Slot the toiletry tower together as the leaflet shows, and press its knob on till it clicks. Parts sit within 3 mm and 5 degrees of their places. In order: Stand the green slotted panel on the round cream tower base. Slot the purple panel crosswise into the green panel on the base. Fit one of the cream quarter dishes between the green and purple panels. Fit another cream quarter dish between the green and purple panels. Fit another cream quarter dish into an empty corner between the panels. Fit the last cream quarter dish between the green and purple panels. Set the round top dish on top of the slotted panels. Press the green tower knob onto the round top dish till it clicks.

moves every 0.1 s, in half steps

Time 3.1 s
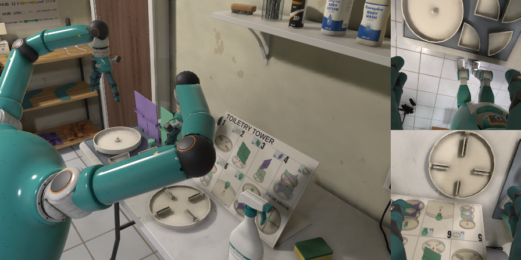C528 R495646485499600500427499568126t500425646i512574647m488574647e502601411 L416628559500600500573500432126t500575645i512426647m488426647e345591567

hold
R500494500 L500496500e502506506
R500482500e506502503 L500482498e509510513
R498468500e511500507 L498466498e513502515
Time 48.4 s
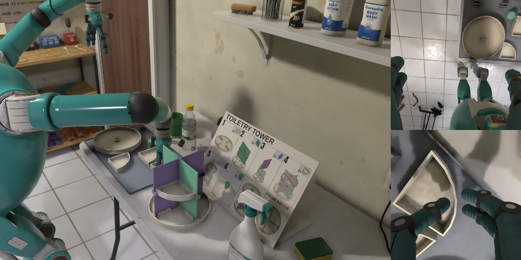C528 R472697537500600500487500401014t500484645i512515646m488515646e464602471 L398599618500600500562500421126t500575645i512426647m488426647e334575638

R500512500t500503499i500498499m500498499
Rt500507497i500494498m500495498
Rt500495503i500503502m500502502
Rt500499503i500500502m500499502
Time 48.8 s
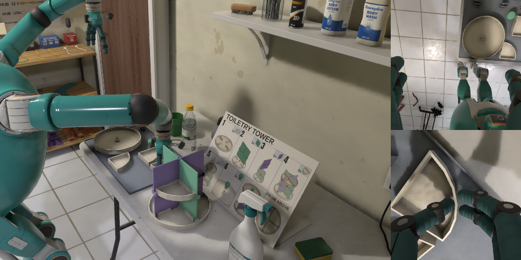C528 R472698537500600500487500401006t500488644i512511645m488512646e465603472 L398599618500600500562500421126t500575645i512426647m488426647e334575638

Rt500500503i500499502m500499502
Rt500504500i500496500m500495500
Rt500506500i500495500m500494500
R500498500t500506500i500495500m500494500
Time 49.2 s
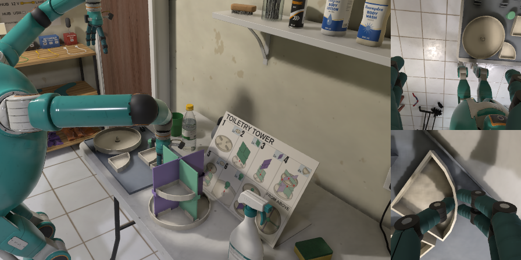C528 R472698537500600501487501401000t500491646i512508647m488508647e465603472 L398599618500600500562500421126t500575645i512426647m488426647e334575638

R500490500t500504500i500495500
R500480500t500511494i500491496m500491495
R500462500t500523485i500482490m500481489
R500448500t500531477i500476485m500475484
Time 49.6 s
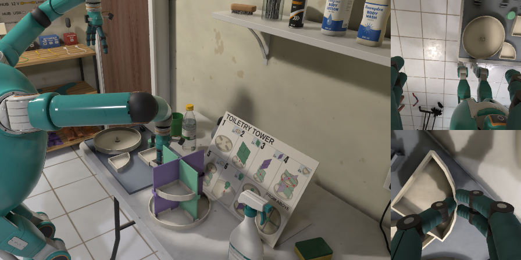C528 R472692537500600501487501401000t500493645i512506646m488506646e464601470 L398599618500600500562500421126t500575645i512426647m488426647e334575638

R500450500m500476486
R498464500t500530479i500476486m500475486
R498482500
hold
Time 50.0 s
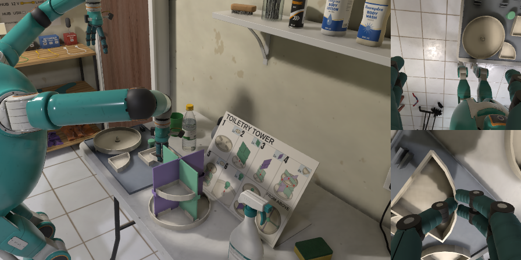C528 R472686537500600501487501401000t500494644i512506646m488506646e464597468 L398599618500600500562500421126t500575645i512426647m488426647e334575638

hold
hold
R496494494500506500500
R487484489500516500500
R472470480500528500500e494476476
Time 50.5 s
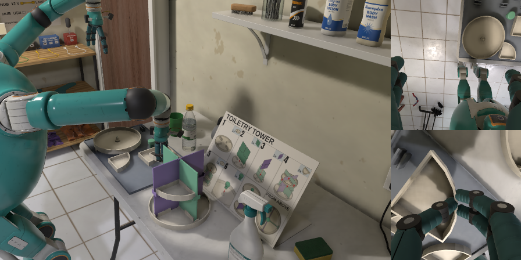C528 R471684536500600500482500402000t500494644i512506646m488506646e463596467 L398599618500600500562500421126t500575645i512426647m488426647e334575638

R457460469500540500500e489464467
R446450452500552500500
R441446439498560500500
R438456429498562502500
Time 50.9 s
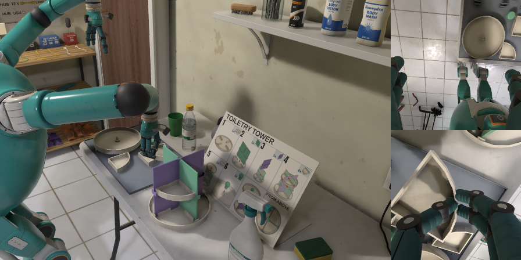C528 R460674526501600499448500414000t500494644i512506646m488506646e460589456 L398599618500600500562500421126t500575645i512426647m488426647e334575638

R441462423498562502500
R449468414498562502500
R458470409498564502500
R481476413498564502500
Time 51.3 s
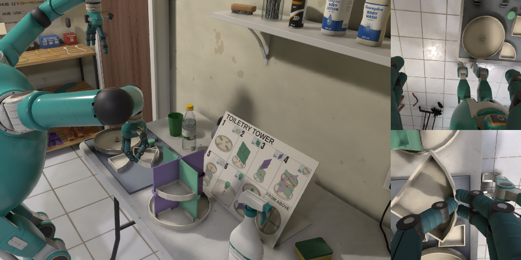C528 R450667508499600499415499447000t500494644i512506646m488506646e452586437 L398599618500600500562500421126t500575645i512426647m488426647e334575638

R503480419498564504500
R528484431498564504500
R548488444498560502500
R553494462498550502500
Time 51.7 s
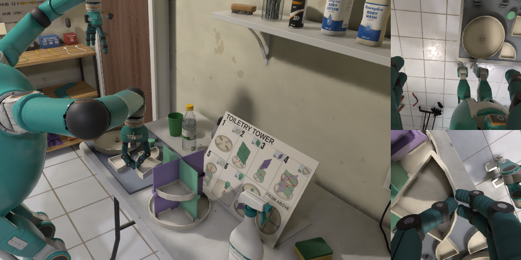C528 R455663493497600499400497491000t500494644i512506646m488506646e442586422 L398599618500600500562500421126t500575645i512426647m488426647e334575638

R548498474498540502500
R533504487498528500500
R518506495500516498500
R506506500500508498500
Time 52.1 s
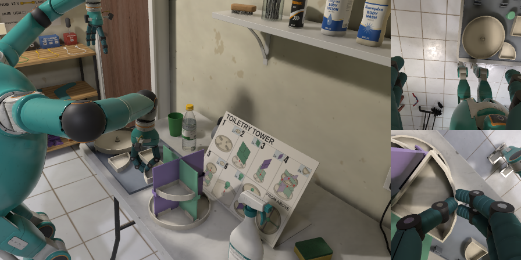C528 R462663489496600499401496512000t500494644i512506646m488506646e441587421 L398599618500600500562500421126t500575645i512426647m488426647e334575638

R502502500t500529480i500475485
hold
hold
R508508501
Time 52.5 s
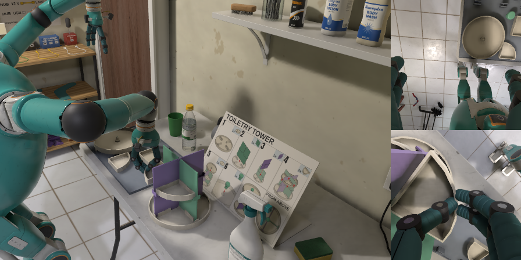C528 R462664489496600499401496515000t500494644i512506646m488506646e441587421 L398599618500600500562500421126t500575645i512426647m488426647e334575638

R516516503
R518520504
R518518504
R514514503
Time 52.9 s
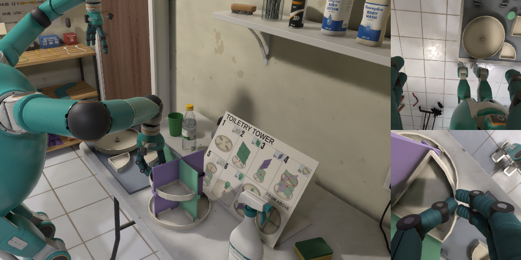C528 R466668490496600499401496515000t500494644i512506646m488506646e443587424 L398599618500600500562501421126t500575645i512426647m488426647e334575638

R508508501
R506506500
R506510500
R504512500
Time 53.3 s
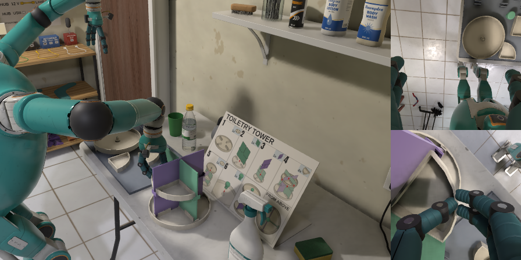C528 R468670490496600499401496515000t500494644i512506646m488506646e444588424 L398599618500600500562500421126t500575645i512426647m488426647e334575638

R502514500
R500510500
R500508500
hold
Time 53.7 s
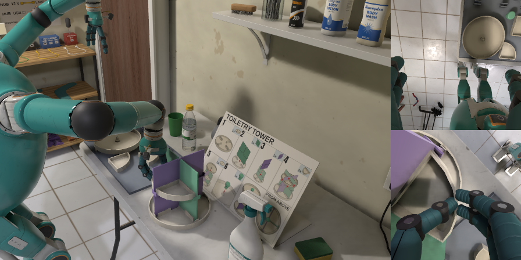C528 R468672490496600499401496515000t500494644i512506646m488506646e444588425 L398599618500600500562500421126t500575645i512426647m488426647e334575638

hold
hold
Rt500516492i500486494m500486494
Rt500501500i500499500m500499500
Rt500498500i500501500m500501500
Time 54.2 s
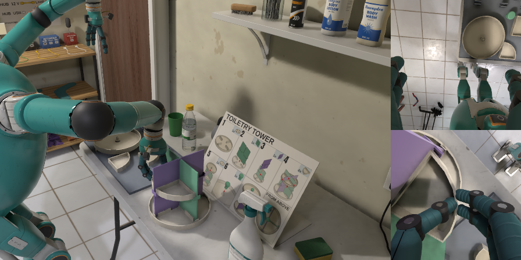C528 R468672490496600499401496515000t500493645i512507647m488507647e444588425 L398599618500600500562500421126t500575645i512426647m488426647e334575638

Rt500498499i500502499m500502499
Rt500497499i500503499m500503499
Rt500494500i500506500m500507500
Rt500493500i500506500
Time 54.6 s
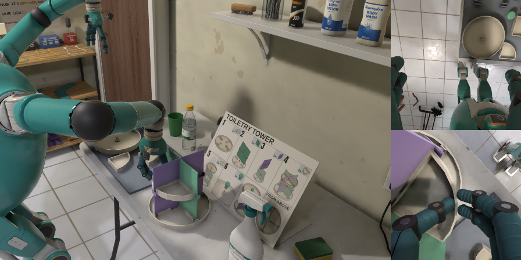C528 R468672490496600499401496515004t500489645i512510646m488510646e444588425 L398599618500600500562500421126t500575645i512426647m488426647e334575638

Rt500495501
Ri500502500
hold
R500494500t500496500i500505501m500504500
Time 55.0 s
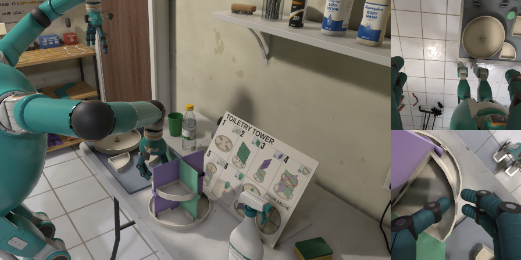C528 R468672490496600499401496515013t500484645i512514646m488515647e444588425 L398599618500600500562500421126t500575645i512426647m488426647e334575638

R500482500t500496500
R491472507
R476466520m500502500
R457470542502500498500t500499500
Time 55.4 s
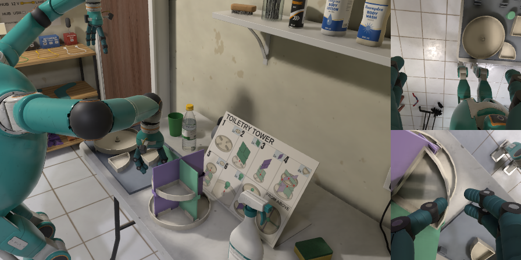C528 R465667492496600499401496515021t500480645i512519647m488518647e444587425 L398599618500600500562501421126t500575645i512426647m488426647e334575638

R439484565e523488536
R433504582e541488563
R439516591500500498500
R447530593
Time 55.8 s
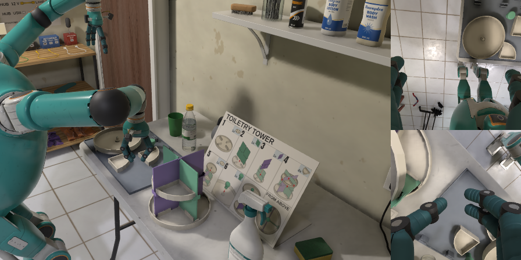C528 R451667511498600499401498515022t500480645i512519647m488519647e452585437 L398599618500600500562501421126t500575645i512426647m488426647e334575638

R458536596
R464544595502502498500
R466546595e534514618
R466546593
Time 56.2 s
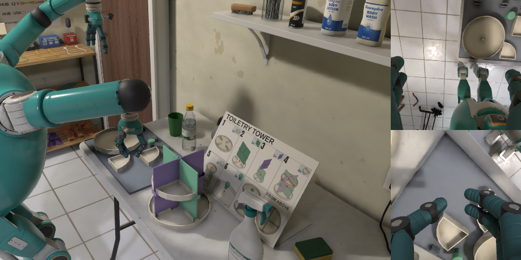C528 R442677531499600499401499515022t500480645i512519647m488519647e461588462 L398599618500600501562501421126t500575645i512426647m488426647e334575638

R465544591502500498500
R467542581
R470534569
R478524550502500498500
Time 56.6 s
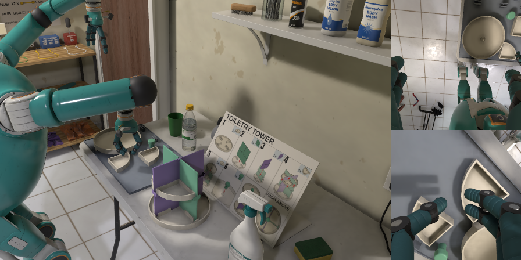C528 R436684546499600500401499516022t500480645i512519647m488519647e463594484 L398599618500600501562501421126t500575645i512426647m488426647e334575638

R486516529
R493510515
hold
hold
hold
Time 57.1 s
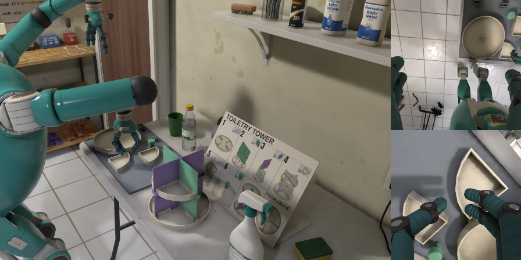C528 R434686550500600500401500516022t500480645i512519647m488519647e463596489 L398599618500600500562501421126t500575645i512426647m488426647e334575638

R500516498
R500532496t500504500i500495500m500496500e500512506
R500544498t500504499i500496499m500497499
R500544500t500515494i500488495m500488496
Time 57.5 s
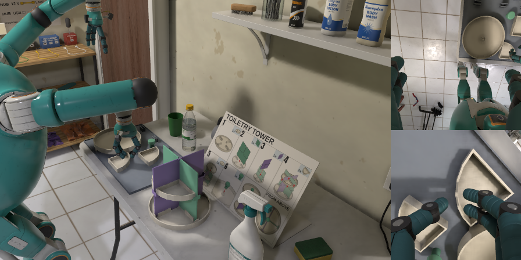C528 R434692550500600500401500516017t500482645i512516647m488517647e463598490 L398599618500600500562500421126t500575645i512426647m488426647e334575638

R500538498t500503499i500497499m500497499
R500524500t500511496i500491497m500491497
R500512500t500495503i500503502m500503502
Rt500503500i500498500m500498500
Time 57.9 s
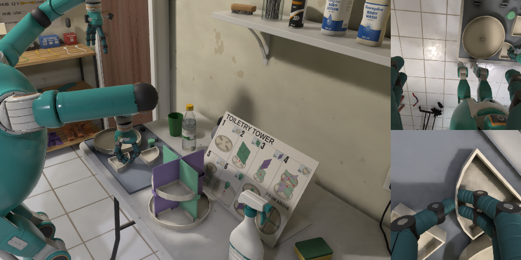C528 R434698550500600500401500516002t500491643i512510644m488510644e463602491 L398599618500600500562501421126t500575645i512426647m488426647e334575638

hold
Rt500513494i500490496m500490496
Rt500522488i500482492m500482492
Rt500525484i500478489m500479489
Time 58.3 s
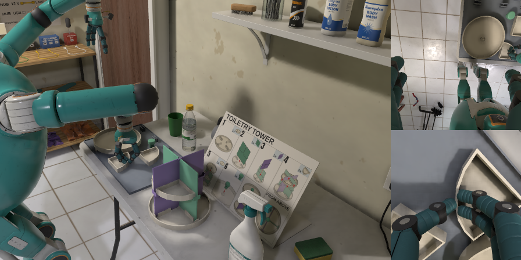C528 R434698550500600500401500516000t500493643i512509644m488508644e463602491 L398599618500600500562500421126t500575645i512426647m488426647e334575638

Rt500525484i500478489m500479489
R500494500
R500486500
R500472500
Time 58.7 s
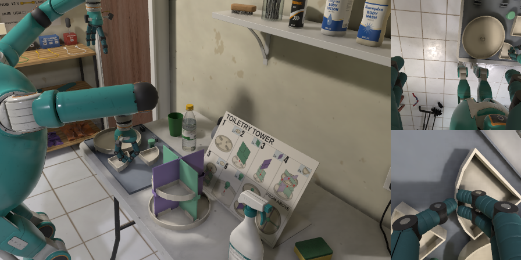C528 R434696550500600500401500516000t500493642i512508645m488508644e463602491 L398599618500600500562500421126t500575645i512426647m488426647e334575638

R500454502
R500448500
R500456500
R498472500e498478496
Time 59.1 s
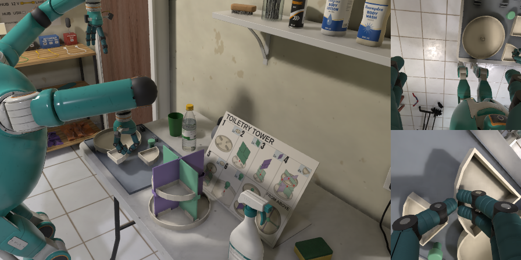C528 R434687550500600500401500516000t500493642i512508645m488508644e463596488 L398599618500600500562500421126t500575645i512426647m488426647e334575638

R500488500
hold
hold
hold
R506494496500502500500
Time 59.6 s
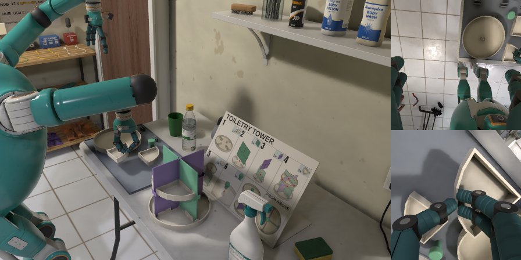C528 R434685550500600500401500516000t500493642i512508645m488508644e462594488 L398599618500600500562500421126t500575645i512426647m488426647e334575638

R513484487500502502500
R526468474
R535452465500500502500
R545436456500500504500
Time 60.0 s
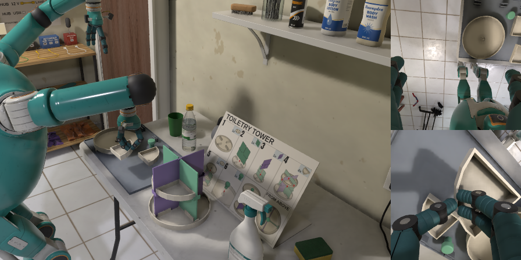C528 R440677544499600501401499517000t500493642i512508645m488508644e463591480 L398599618500600500562500421126t500575645i512426647m488426647e334575638

R552426452
R556424449500500504500
R560426447498502504500
R564434447498502504500
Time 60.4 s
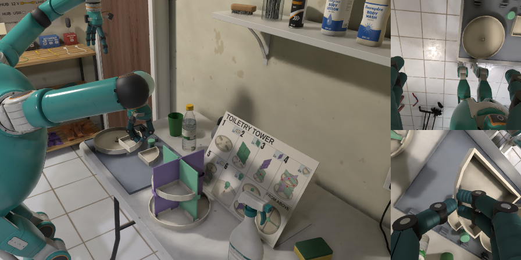C528 R453661533496600501402496517000t500493642i512508645m488508644e460585462 L398599618500600500562500421126t500575645i512426647m488426647e334575638

R568438444500500504500e478482434
R570440444500500504500e477482438
R570440446
R570438450498502502500
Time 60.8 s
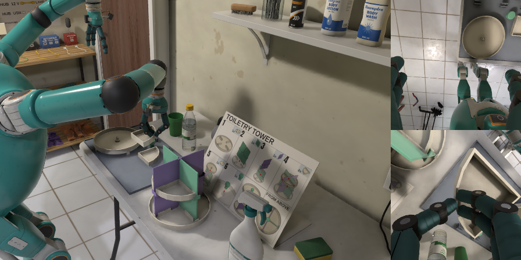C528 R466650522494600501402494517000t500493642i512508645m488508644e456582448 L398599618500600500562500421126t500575645i512426647m488426647e334575638

R571430456500502502500
R569426462500500502500
R567422466500500502500
R566420468
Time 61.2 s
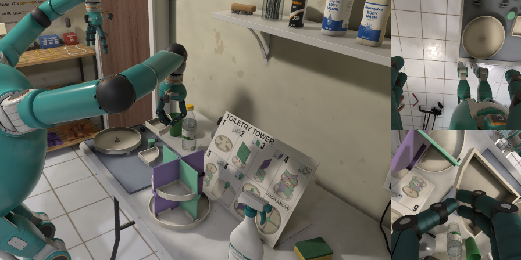C528 R483632513492600503402492518000t500493642i512508645m488508644e454580445 L398599618500600500562500421126t500575645i512426647m488426647e334575638

R566424468498502502500t500523486i500478488m500478489
R573438462
R578462453498500502500
R576504444e505500512
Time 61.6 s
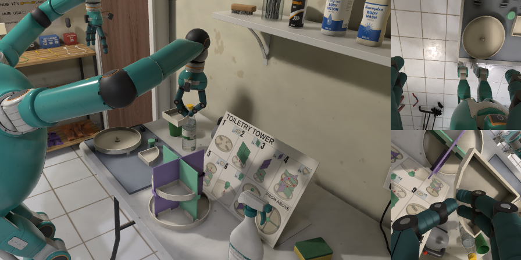C528 R499621504490599502402490518000t500493642i512508645m488508645e455579449 L398599618500600500562500421126t500575645i512426647m488426647e334575638

R569540442500500500500
R558568443
R546584446500500500500
R538590451
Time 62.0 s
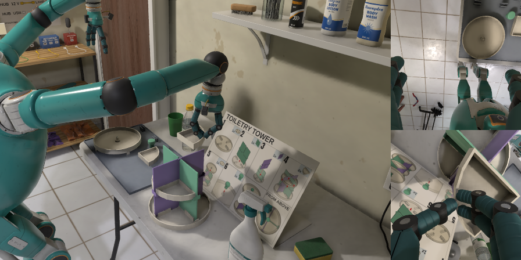C528 R510634494489599502402489518000t500493642i512508645m488508645e456583448 L398599618500600500562500421126t500575645i512426647m488426647e334575638

R532592455
R527592460
R523588462
R517576468
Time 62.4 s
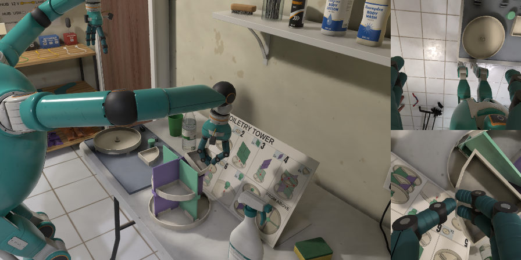C528 R516655483489599503402489518000t500493643i512507645m488508645e457590446 L398599618500600500562500421126t500575645i512426647m488426647e334575638

R512564475498500500500
R509540485
R505524492
R502510496
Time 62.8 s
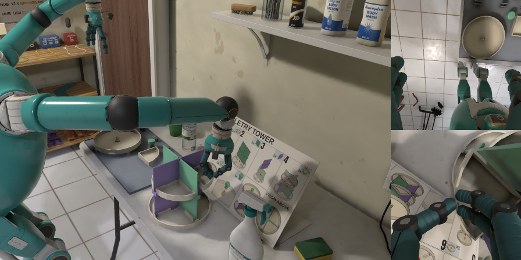C528 R518663481489599502402489518000t500493643i512507645m488508645e458593446 L398599618500600500562500421126t500575645i512426647m488426647e334575638

R500504498
hold
hold
R493508507498500498500
R485516511496500496500
